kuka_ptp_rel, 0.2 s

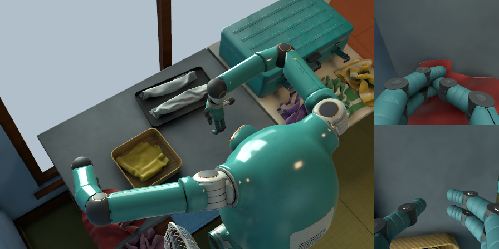R joints 87 34 -71 112 85 -91 -83, 340 0 913, -4 0 -100, -100 1 4, 26, tips 0 -22 145, 12 21 146, -12 21 147. L joints 60 92 -83 92 -86 54 -89, 385 534 795, 2 5 -100, -23 -97 -5, 0, tips 0 -1 143, 12 3 144, -12 0 145. Torso joints 475. Base. Camera -393 620 2466, 43 -29 -85, -53 -85 2

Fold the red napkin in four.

R: GRIP(26.3)
L: PTP_REL {A1 0.16, A2 0.27, A3 0.11, A4 0.26, A5 0.07, A6 0.26, A7 0.02}
L: GRIP(0.1)
